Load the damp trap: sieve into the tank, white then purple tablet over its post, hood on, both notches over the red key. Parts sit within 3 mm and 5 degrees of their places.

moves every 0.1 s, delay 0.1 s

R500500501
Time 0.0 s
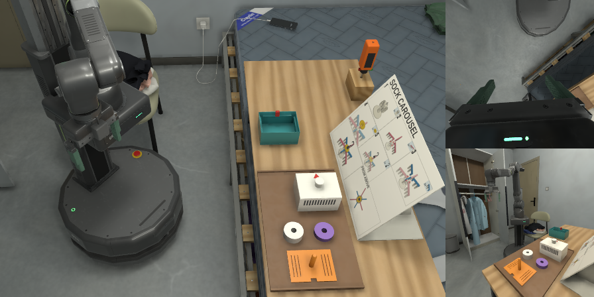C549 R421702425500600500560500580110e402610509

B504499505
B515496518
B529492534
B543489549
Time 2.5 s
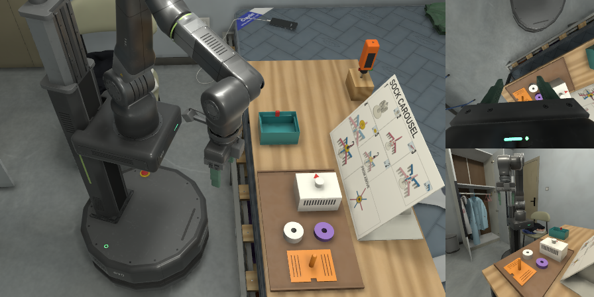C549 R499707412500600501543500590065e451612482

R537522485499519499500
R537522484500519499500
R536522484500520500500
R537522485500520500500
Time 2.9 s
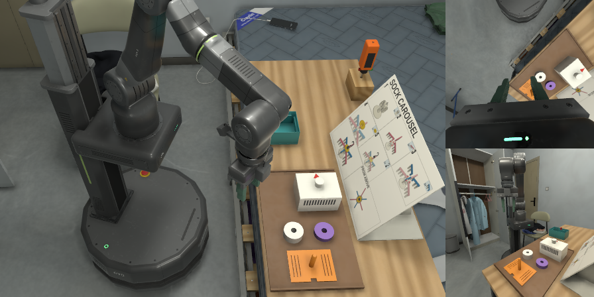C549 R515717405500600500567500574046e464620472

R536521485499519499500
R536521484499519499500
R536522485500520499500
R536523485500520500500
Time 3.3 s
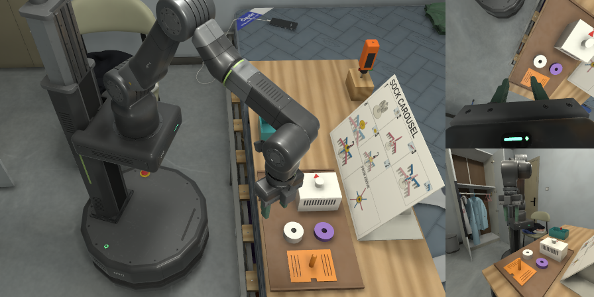C549 R531727398500600500586500552046e478630464

R536523484499519500500
R536525485499519499500
R536528485500519499500
R533531486500518499500
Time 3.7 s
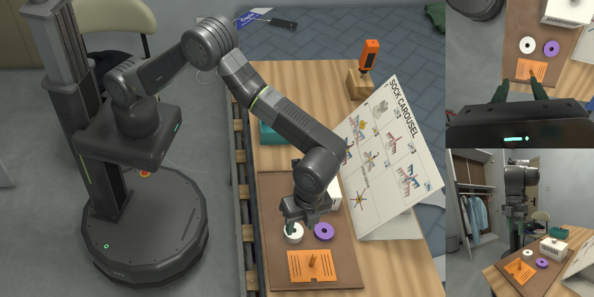C549 R547738391499600500597501525046e490645456

R524530490499513500500
R514525495499508500500
R506518498
R501512500
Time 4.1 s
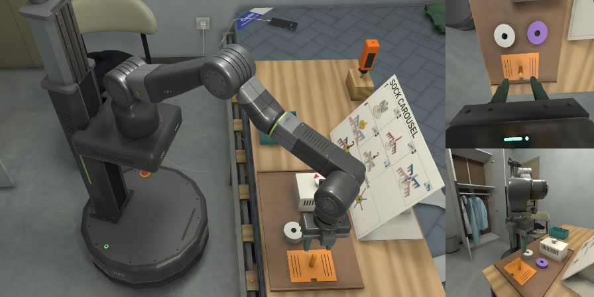C549 R558750386499600500600501504046e500660451

hold
R499500501500500499500
hold
hold
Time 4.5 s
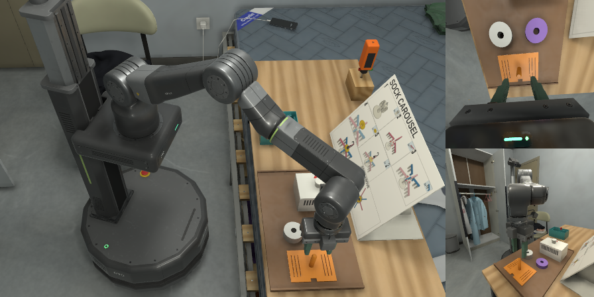C549 R558754385500600500600500504046e500661450

R499500502
R499504502
R499510502
R499517501
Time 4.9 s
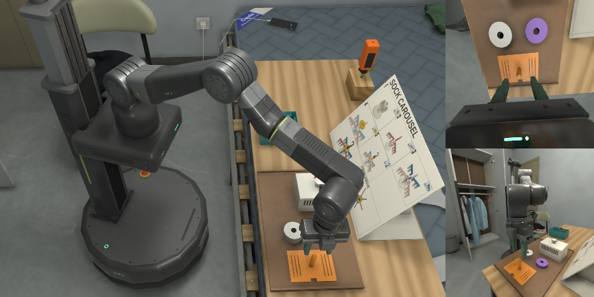C549 R558755386500600500600500504046e500661450

R498521501
R499523501
R499521502
R499517502
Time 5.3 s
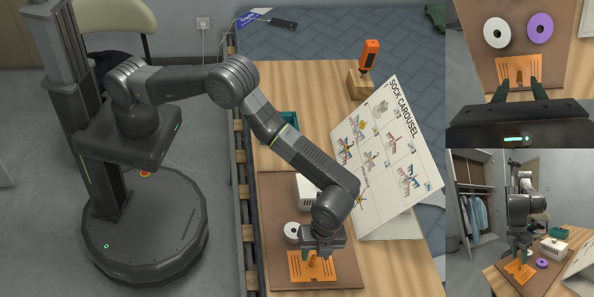C549 R558763386500600500600500504046e502665449

R499511501500500500461
hold
R500501501
hold
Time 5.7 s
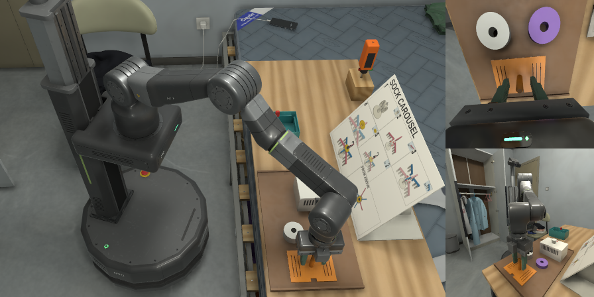C549 R558769386500600500600500504034e503668448

hold
R499499501
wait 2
R499492501
R499483502
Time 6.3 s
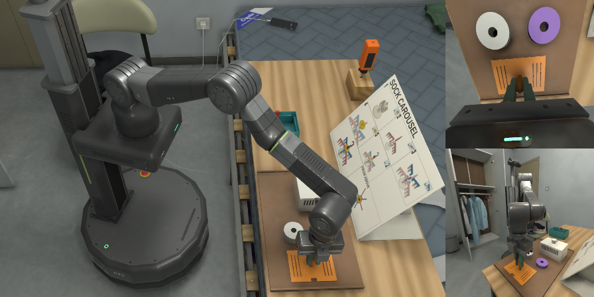C549 R558769386500600500600500504013e503668448

R499469505499497500500
R499458510499493500500
R497452524500484500500
R496454538500473500500
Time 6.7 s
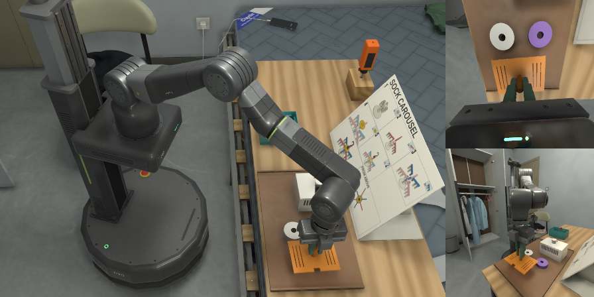C549 R557755389500600499599500511013e501661451

R495464550500465500500
R493477556500461501500
R493488558500459501500
R493494559501458500500
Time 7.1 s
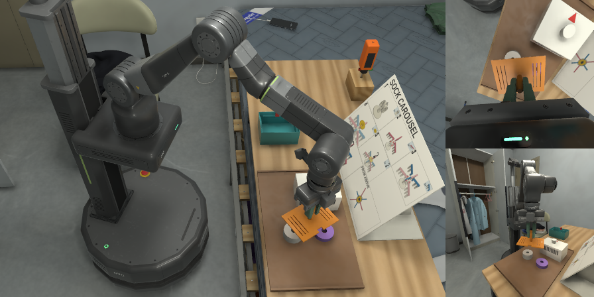C549 R555742410500600499580500560013e494643464

R493496559501458500500
R493496558500459500500
R494497558500459500500
R493497558500458501500
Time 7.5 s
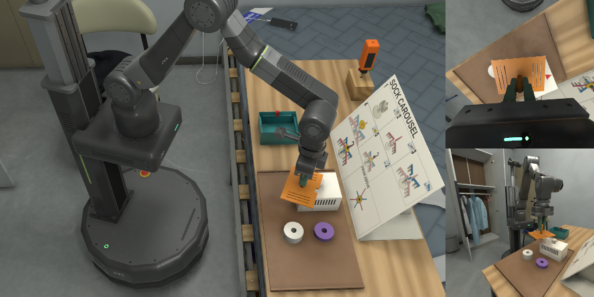C549 R553741435500600500530500596013e489632479

R493497558500458501500
R493496558501458500500
R493496558501459500500
R493496558500459500500
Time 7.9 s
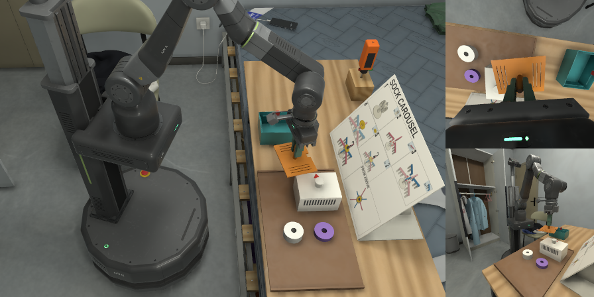C549 R550739460500600500468500595013e485625492

R493497558500458500500
R493497558501458500500
R494499558501459500500
R493502557500459500500
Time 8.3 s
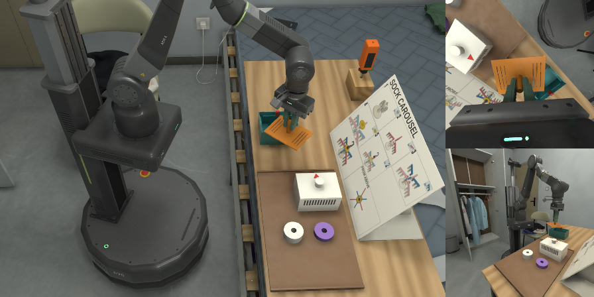C549 R548738485500600500418500558013e480621503

R493508555500460500500
R494514550501463500500
R495521535501474500500
R497523519501486500500
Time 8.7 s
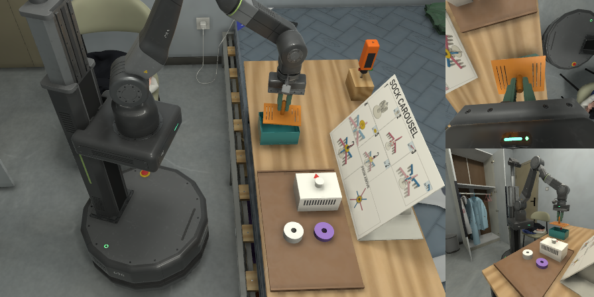C549 R546743508500600500400500505013e478620514

R498520507
R499513501500499500500
R499507500
hold
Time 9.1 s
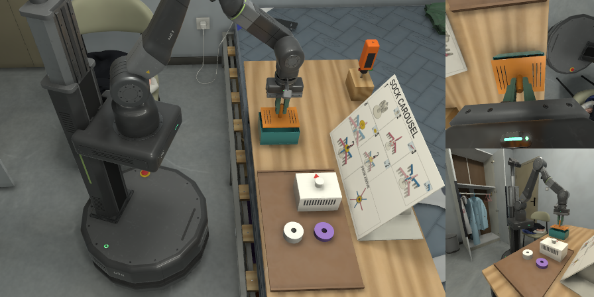C549 R545751511499600500400499497013e483624517

R499500499
hold
hold
R499499500
hold
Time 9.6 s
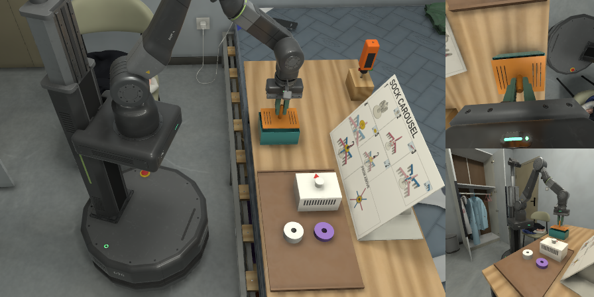C549 R545752511500600500400500497013e484624517

hold
hold
R498498500
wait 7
R499500499
R499502499
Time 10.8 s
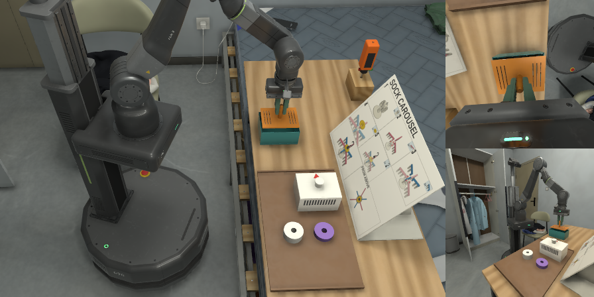C549 R545751511500600500400500497013e483624517

R499504499
R498505500
R498505500
R499504500
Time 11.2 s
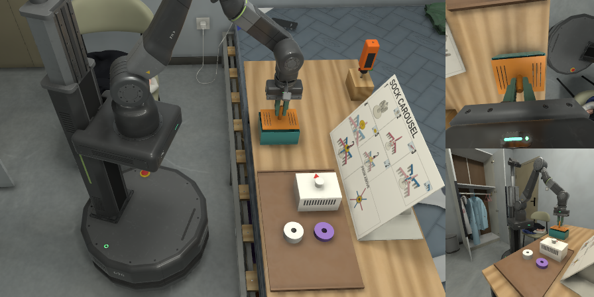C549 R545753511500600500400500497013e485624517

R499504499
R499505499
R499505500
R499504500
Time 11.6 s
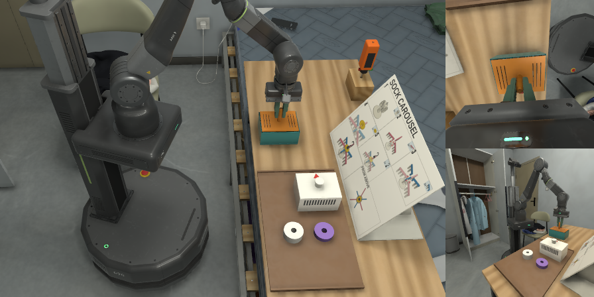C549 R545756511500600500400500497013e486626517

R499504500
R499505500
R499505500
R499504499
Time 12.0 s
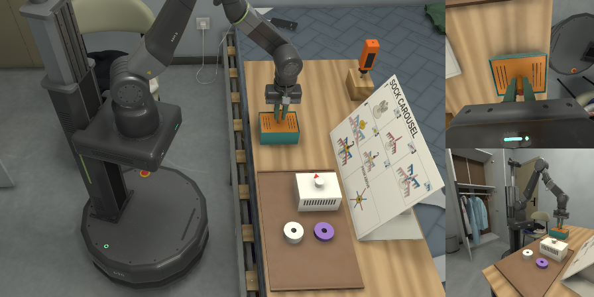C549 R545758511500600500400500497013e488627518

R499502499
hold
hold
R498500500500500500523
hold
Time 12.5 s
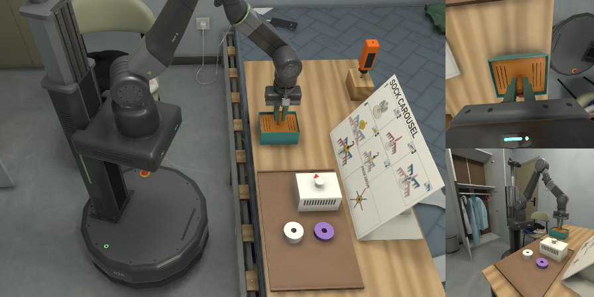C549 R545759511500600500400500497013e489627518

hold
hold
hold
hold
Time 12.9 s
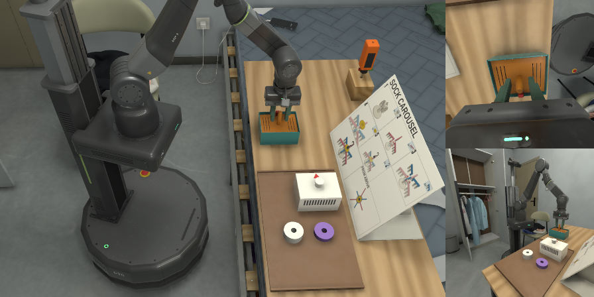C549 R545759511500600500400500497036e489627518

hold
R500494497
R500488492500500500540
R500486476501500500540
R500488461501500500540
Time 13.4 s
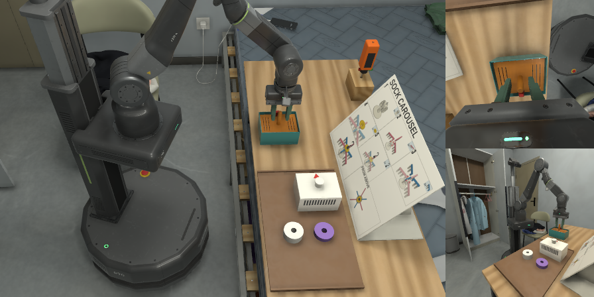C549 R545756508500600500400500497036e487626517

R500491450500500500539
R501494445
R501497443
R500499442
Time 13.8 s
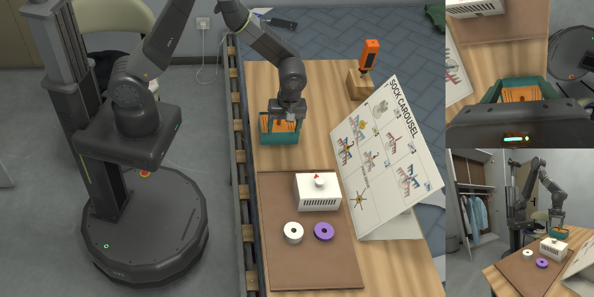C549 R546753487500600501400500497078e487625506

R500499443
R501499443
R501499443
R501499443
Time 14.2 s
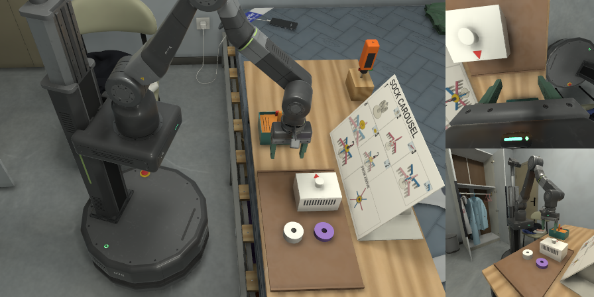C549 R546753462500600501400500497078e489628494

R501499443
R501500443
R501501444
R501501444
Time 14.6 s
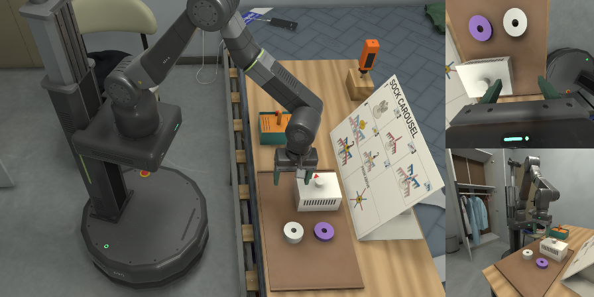C549 R547753437500600501400500497078e491633480

R501505445
R501510449
R500515462
R500518476
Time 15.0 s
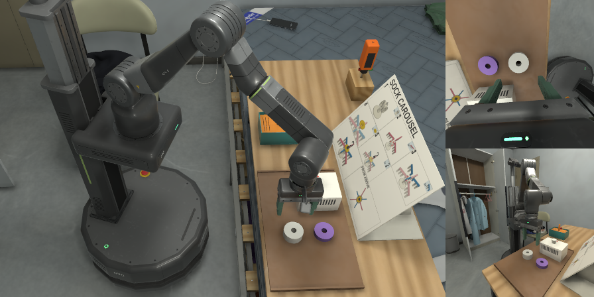C549 R547756414500600501400500497078e494641467

R500516489
R500511497
R499505501
R499501502
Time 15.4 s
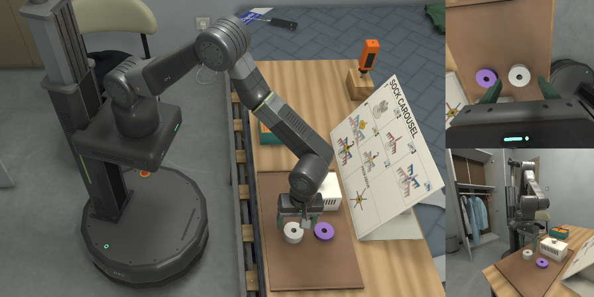C549 R547763409500600500400500497078e496647462

hold
hold
R500500501
R500504501
R500510502
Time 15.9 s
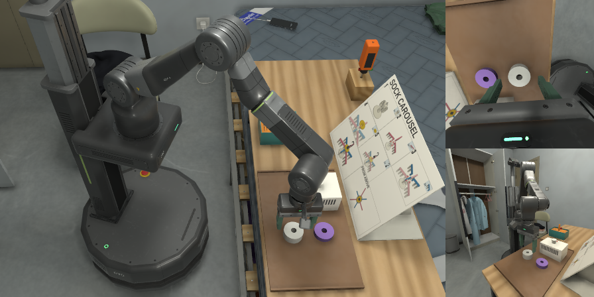C549 R547763410500600500400500497078e497647462

R499517502
R499522502
R499519502
R500513501500500499472
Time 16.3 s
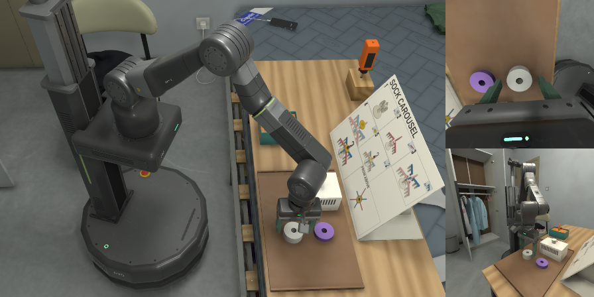C549 R547770410499600500400499497078e499650460

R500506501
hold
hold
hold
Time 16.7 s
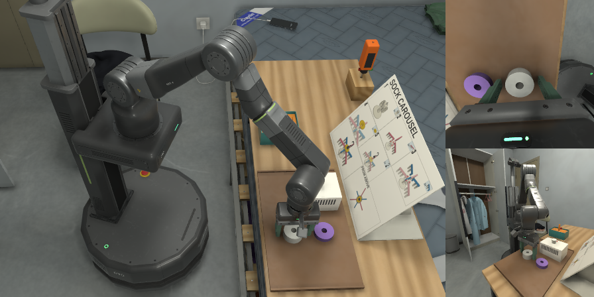C549 R547774410500600500400500497077e500652459

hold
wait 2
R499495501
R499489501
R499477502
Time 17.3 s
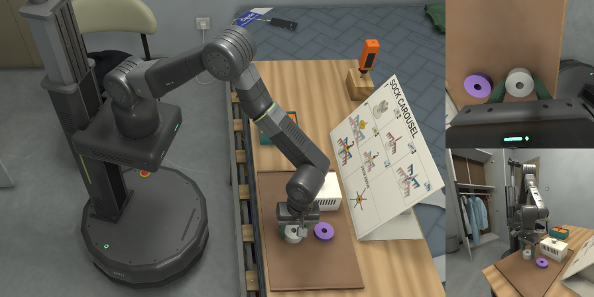C549 R547773410500600500400500497055e500652460

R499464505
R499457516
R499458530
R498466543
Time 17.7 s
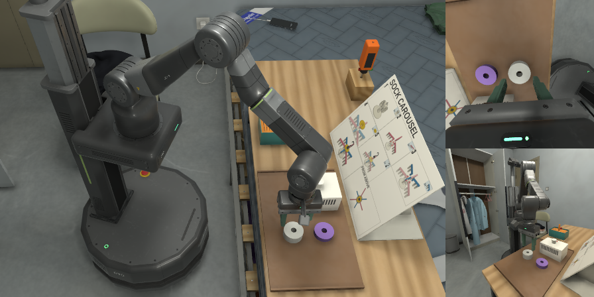C549 R547760413501600500400501497056e495644464

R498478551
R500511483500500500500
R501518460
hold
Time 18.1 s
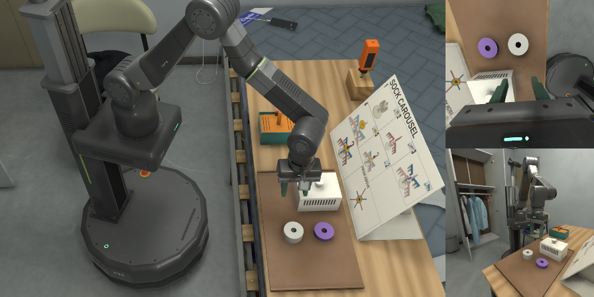C549 R548752424501600499400501497050e492637471

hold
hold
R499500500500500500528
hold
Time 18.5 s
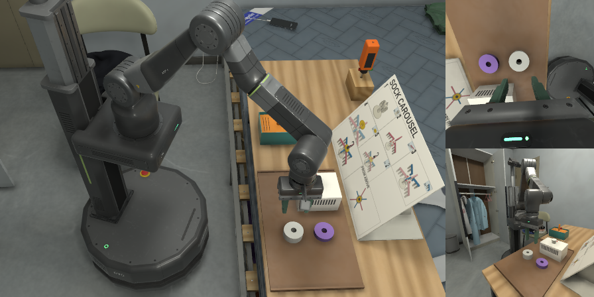C549 R547755418501600500400501497050e493640468

hold
hold
hold
hold
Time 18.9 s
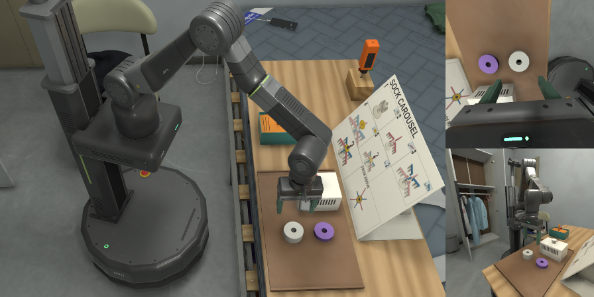C549 R547755417500600500400501497078e493640468

R500500497
R500501491
R499506486
R499512484
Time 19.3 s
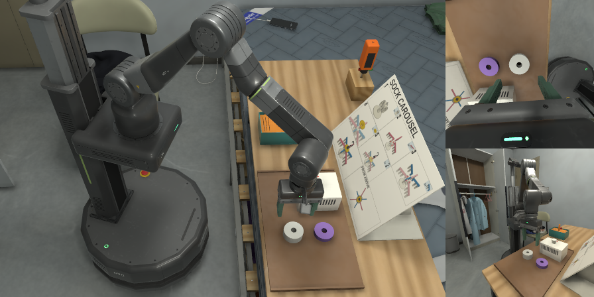C549 R547756415500600500400500497078e494641466

R499515487499500500500
R499513494
R499508499
hold
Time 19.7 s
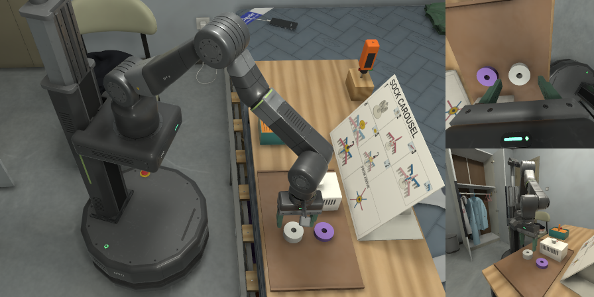C549 R547762410500600500400500497078e496645462

hold
hold
R500500501
R500504501
R500509501
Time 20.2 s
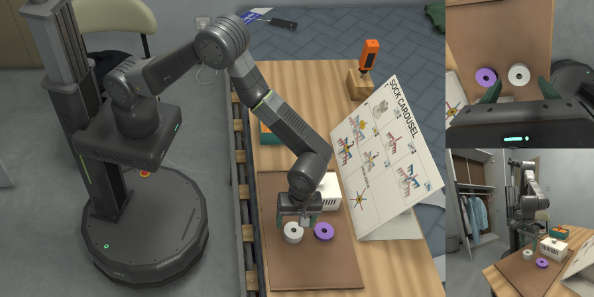C549 R547763410500600500400500497078e496646462

R500514501
R500517501
R500518501
R499515501
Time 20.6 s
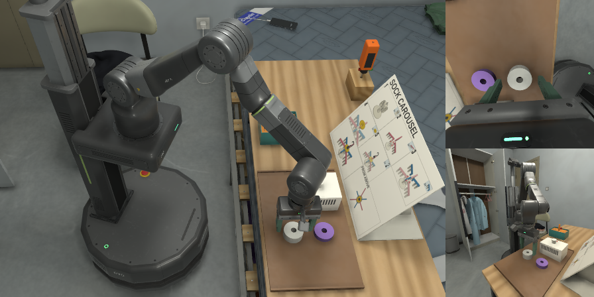C549 R547769410500600500400500497078e498649461

R499511501
R499506501500500500472
hold
hold
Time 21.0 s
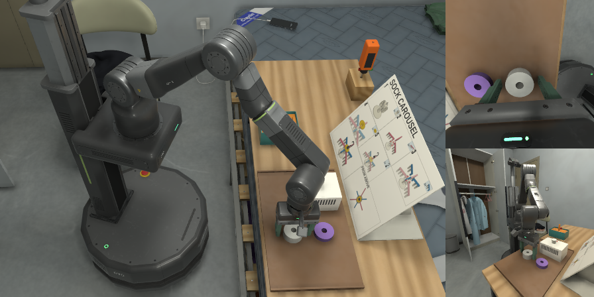C549 R547774410500600500400500497078e500652460

hold
hold
hold
hold
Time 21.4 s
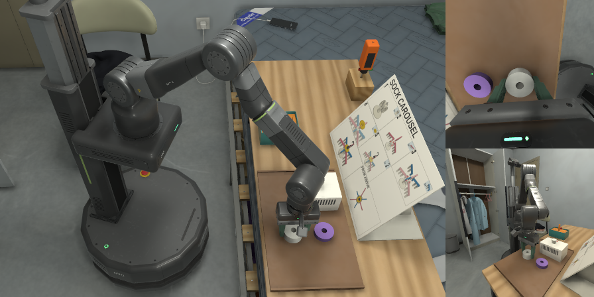C549 R547774410500600500400500497055e500652460

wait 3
R500495501
R500489501
R500477502
R499463506
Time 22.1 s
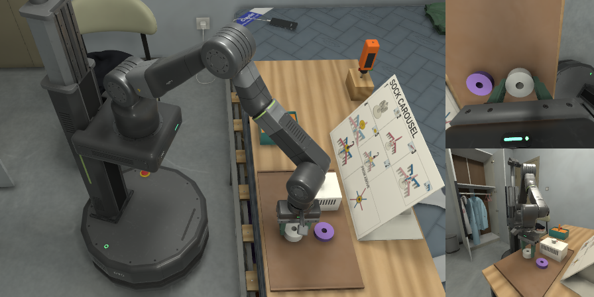C549 R548771410500600500400500497055e500651460

R498456516
R498457529
R499467542
R498478551
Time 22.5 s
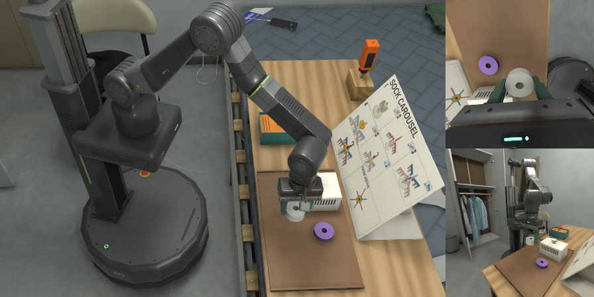C549 R547754419501600499400500497055e493640467

R498487556
R498491557
R498492557
R497492557
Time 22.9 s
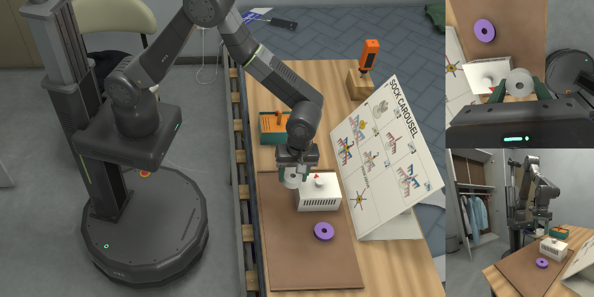C549 R547748443500600499400500497055e489631481

R497492557
R497492557
R498492557
R498492557
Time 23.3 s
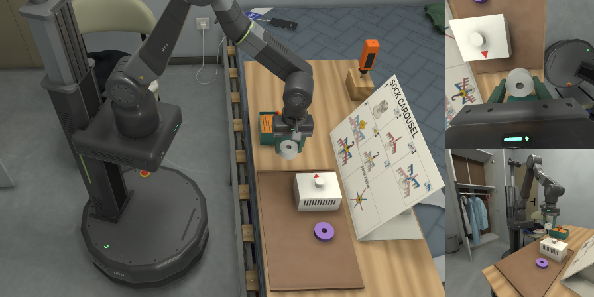C549 R546745467500600499400500497055e484625495

R498491556
R497492556
R497493556
R497494555
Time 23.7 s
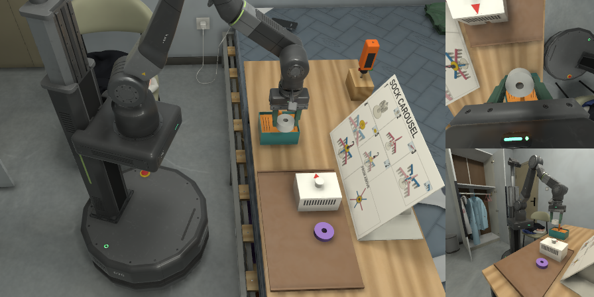C549 R545742492500600499400500497055e480621506

R498498548
R498504536
R499509521
R499510508
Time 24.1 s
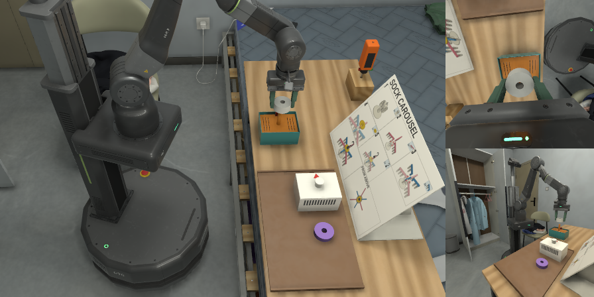C549 R545743510500600499400500497055e478620515

R499508501
R499505499
hold
hold
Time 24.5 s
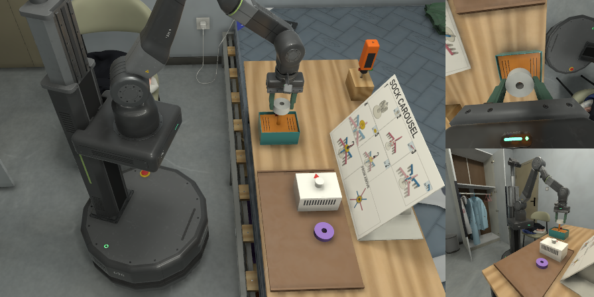C549 R545746511500600500400500497055e480622517

hold
R499500499
R498503499
R498506498
R498507499
R499509499
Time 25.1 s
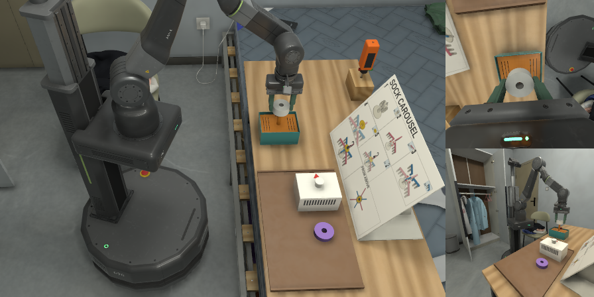C549 R545748511500600500400500497055e481622517

R499511500
R499514500
R499516500
R498518499
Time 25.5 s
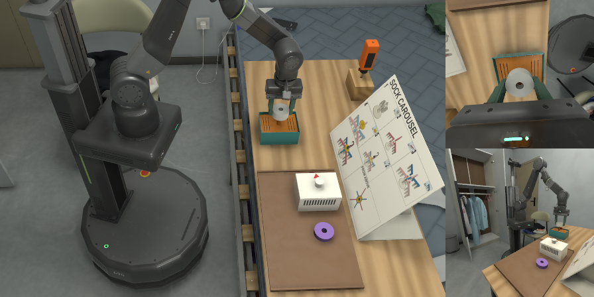C549 R545753511500600500400500497055e484624517

R498520499
R499517500
R499512500
R499506500
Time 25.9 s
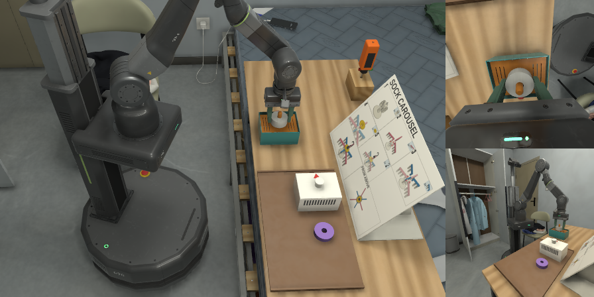C549 R545761511500600500400500497055e490628518

hold
R499500500
hold
hold
R499500500500500500515
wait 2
